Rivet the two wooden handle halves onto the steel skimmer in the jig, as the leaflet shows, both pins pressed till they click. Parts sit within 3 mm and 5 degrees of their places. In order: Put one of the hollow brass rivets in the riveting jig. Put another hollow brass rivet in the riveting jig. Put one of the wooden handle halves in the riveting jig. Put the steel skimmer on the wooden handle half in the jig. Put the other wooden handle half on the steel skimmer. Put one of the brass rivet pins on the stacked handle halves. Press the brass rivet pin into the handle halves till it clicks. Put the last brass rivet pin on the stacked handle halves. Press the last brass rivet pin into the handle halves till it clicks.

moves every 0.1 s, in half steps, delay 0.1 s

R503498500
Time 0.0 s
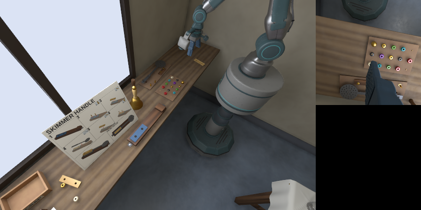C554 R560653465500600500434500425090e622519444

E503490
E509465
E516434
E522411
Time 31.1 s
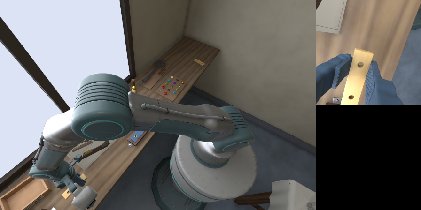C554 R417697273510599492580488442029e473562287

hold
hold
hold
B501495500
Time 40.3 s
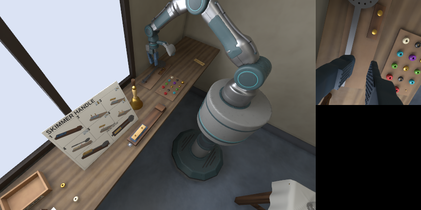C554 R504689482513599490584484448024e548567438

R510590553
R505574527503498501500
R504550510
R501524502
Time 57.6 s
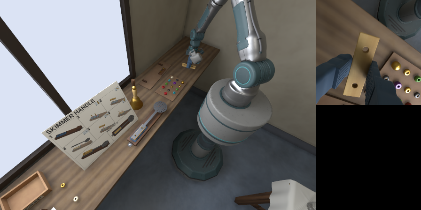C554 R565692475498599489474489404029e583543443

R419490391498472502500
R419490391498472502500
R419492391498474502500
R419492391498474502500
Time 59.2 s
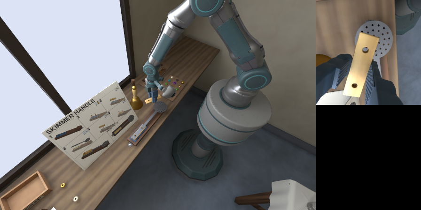C554 R495690385508599490553488416029e538544384

R419506394497472503500
R418508394499472501500
R419512395499472501500
R421518396499472501500
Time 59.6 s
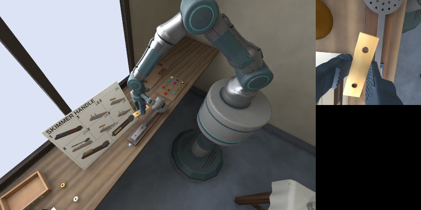C554 R478692362510599492569488429029e530553370

R428526406497474502500
R439530421497478502500
R459532448498484501500
R478530471499490503500
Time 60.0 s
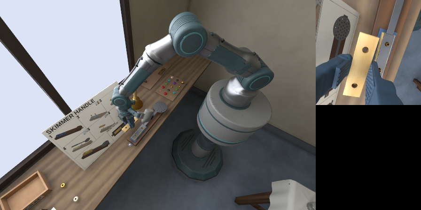C554 R465699345511599493580487441029e523566360

R493518488
hold
hold
R501498502
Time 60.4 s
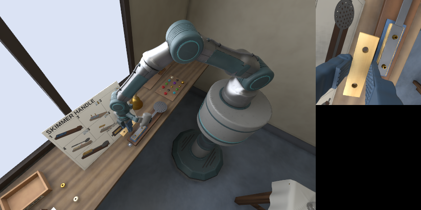C554 R464701344510599493581488443029e522568359

hold
hold
R504496503
hold
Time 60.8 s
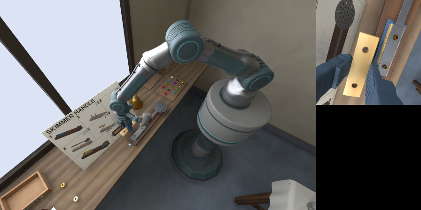C554 R464701344510599493581488443029e522568359

hold
hold
R522500499
R542504498500498500500
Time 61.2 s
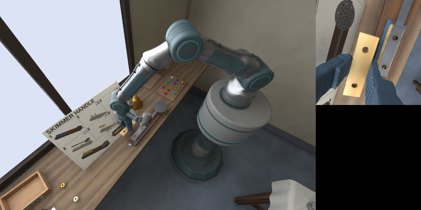C554 R465702344510599493581488442029e522567359

R556506495
R560506493
R554504494500498500500
R543504495
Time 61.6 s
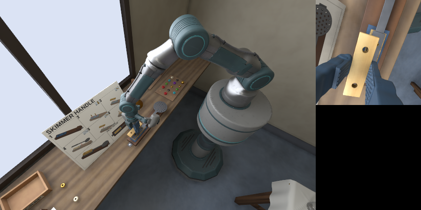C554 R477704343510599493582488444029e525562357

R524500499
R511500499
hold
hold
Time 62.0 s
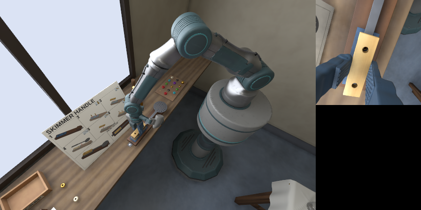C554 R479704343510599493582488444029e526562357

R503496501
hold
hold
R504496500
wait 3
R502500499
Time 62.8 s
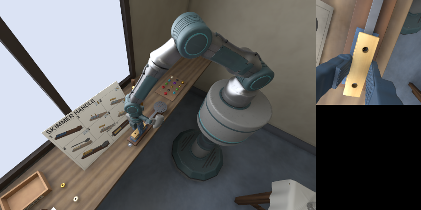C554 R480704343510599493582488444029e526561357

R502504499
R502508499
R502508499
R502508499
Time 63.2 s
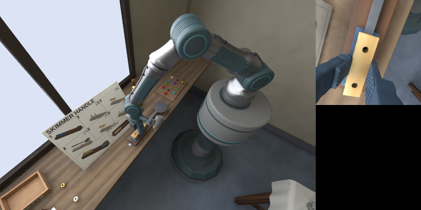C554 R480706342510599493582488444029e525563357

R502508499
R503508501
R503508501
R503506501
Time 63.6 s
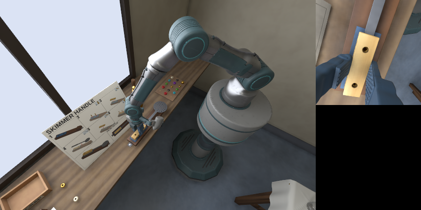C554 R480708342510599493582488444029e524564357

R503496501
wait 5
R502498499500500500510
R502498499500500500508
hold
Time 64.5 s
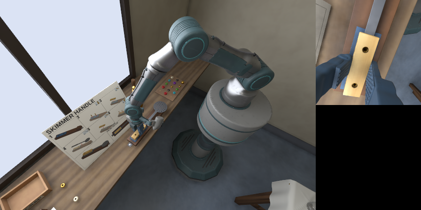C554 R479708342510599493582488444029e524564357

hold
hold
hold
R506482499
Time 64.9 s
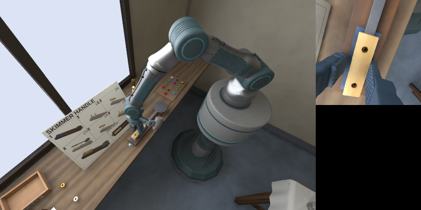C554 R479708342510599493582488444037e524564356

R508462498500500500482
R508434503
R508412516499500498500
R513400547495498496500
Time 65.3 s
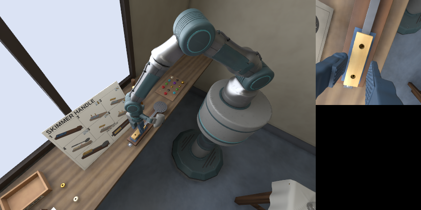C554 R481696343510599493582487444020e530555358

R522402579
R528420607497498495500
R531440620497500493500
R532460631497500493500
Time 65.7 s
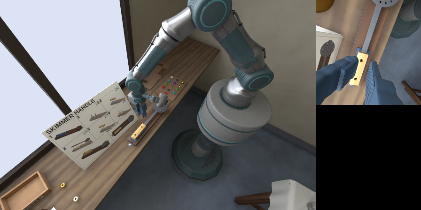C554 R486679364514599490582483445019e538543372

R533472634498498495500
R536480635499498494500
R536488636500498494500
R535494637500498494500
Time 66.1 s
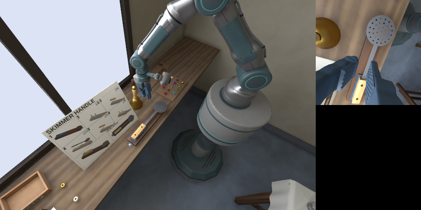C554 R492675392518598487582478447019e542540388

R535498637498500494500
R533502639499500496500
R536508638499498496500
R535510638500498494500
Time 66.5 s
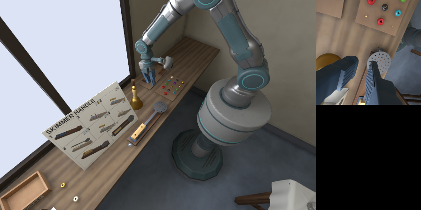C554 R499675421521597485581474448019e545543404

R535514638500498494500
R534518636498498494500
R534524636499498496500
R534532636501498496500
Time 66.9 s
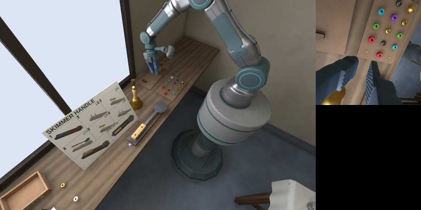C554 R506679450525595483581470449019e546551421

R534540632501498496500
R531554626498498494500
R529568616
R526582593501500496500
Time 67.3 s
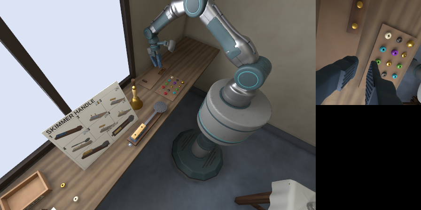C554 R512690477528594481580466451019e547568438

R519588565501500496500
R510576535
R505554513502498500500
R502526502
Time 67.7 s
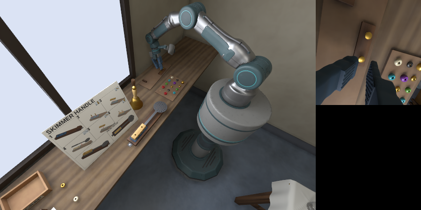C554 R515705487531593481580464451019e546584445

hold
hold
R502500498500500500500
hold
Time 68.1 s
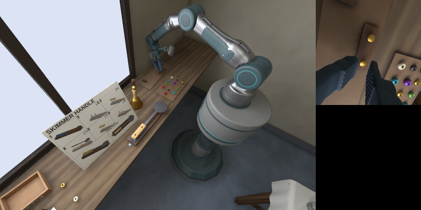C554 R515706487530593481580464452019e545585445

hold
R508508498
R516518497
R515524495
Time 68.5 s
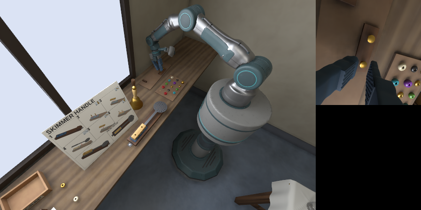C554 R516709486531593481580464452019e546586446

R508522498
R502516500
R498512500
R498510500
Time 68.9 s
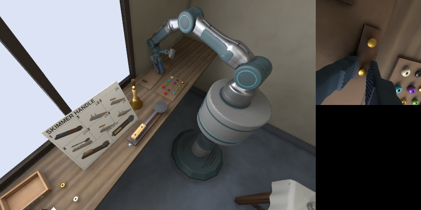C554 R517713487531593481580464452019e545589446

R496506501
R500506498
R500504498
R502504498500500500491
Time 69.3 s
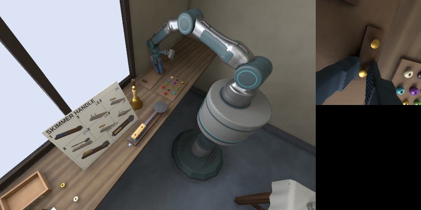C554 R517713487530593481580464452016e545590446

hold
hold
hold
hold
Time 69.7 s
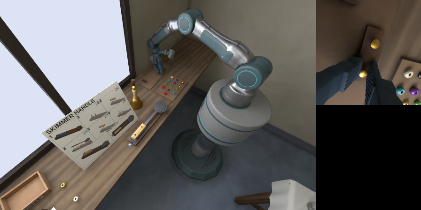C554 R517714487531593481580464452012e545590447

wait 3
R500494498
R498482500
R496464501
R497448494
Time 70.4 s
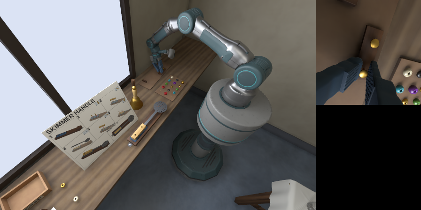C554 R516710487530593481580464452012e545588446

R493432473
R487420447
R479420415500502502500
R474432391500502502500
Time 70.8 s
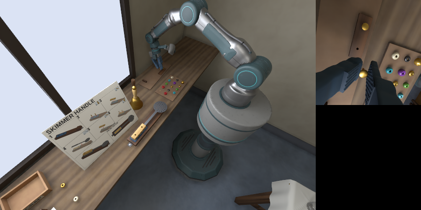C554 R513696477529594482580466451012e545572439

R471446377500502500500
R469458372500502500500
R467466370
R467472368499502502500
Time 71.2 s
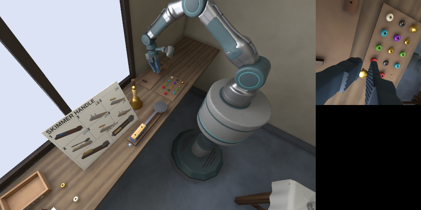C554 R506686451528594483580467449012e542557423

R469476368499502502500
R470480367499502502500
R469484368499502502500
R468486368501502502500
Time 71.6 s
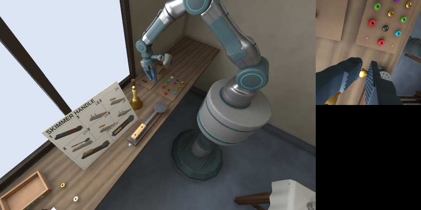C554 R499682423526595484580469448012e539550407

R469488368
R468490366499502502500
R467496366499502502500
R467500368499502502500
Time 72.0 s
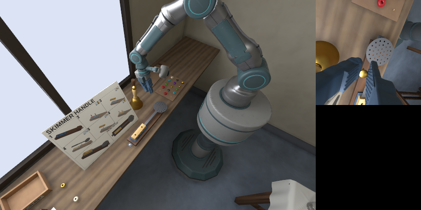C554 R492681395525595485579470447012e536547391

R468506368499502502500
R468514370499502504500
R468528372
R472542379499502503500
